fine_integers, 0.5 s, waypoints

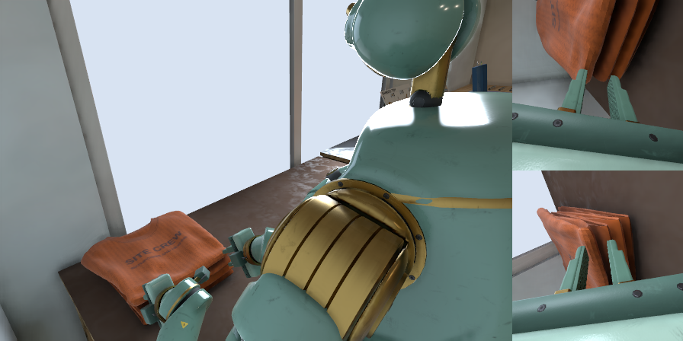R 483 -20 84, 82 -8 -57, -57 6 -82, 26. L 506 208 86, 82 -8 -57, -57 6 -82, 28. Base. Camera -43 449 632, 61 -69 -39, -76 -65 -5
48312,-2034,8425,-15707,17360,-9067,2624,50579,20753,8573,-15660,17337,-9075,2846,0,0,0

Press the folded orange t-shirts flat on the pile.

46899,-1917,9665,-15733,17332,-9186,3868,49276,20918,9826,-15650,17350,-9050,3917,13,3,-2
